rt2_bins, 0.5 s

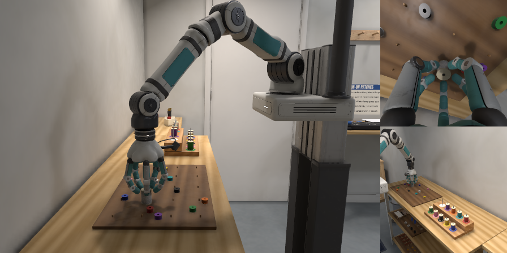R 578 362 60, 0 0 -100, 44 90 0, 39, tips 0 -28 146, 26 -9 147, 16 22 146, -16 22 147, -27 -9 146. Base. Camera 455 1190 396, -1 -98 -18, -100 1 1

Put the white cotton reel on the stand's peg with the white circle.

0 128 128 122 128 128 128 217 128 134 128 123 130 128 124 123 128 132 123 128 132 130 128 128 128 128
